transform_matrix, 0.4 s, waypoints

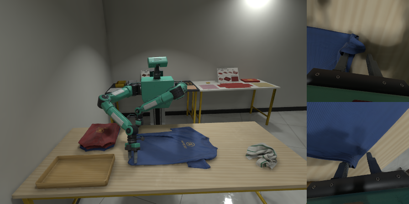R 765 -210 28, 47 1 -88, 57 76 31, 44. L 383 -206 29, 12 -16 -98, -99 -2 -11, 44. Base. Camera 1684 -63 797, -94 1 -35, 2 100 -3
right matrix: -0.675 0.570 0.469 0.765 0.648 0.762 0.007 -0.210 -0.353 0.309 -0.883 0.028; gripper: 0.044
left matrix: -0.003 -0.993 0.115 0.383 -0.986 -0.016 -0.163 -0.206 0.164 -0.114 -0.980 0.029; gripper: 0.044
base: 0.000 0.000 0.000

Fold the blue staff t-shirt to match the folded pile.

right matrix: -0.675 0.569 0.470 0.770 0.648 0.762 0.007 -0.232 -0.354 0.309 -0.883 0.088
left matrix: -0.004 -0.993 0.116 0.377 -0.986 -0.016 -0.165 -0.225 0.165 -0.115 -0.980 0.087
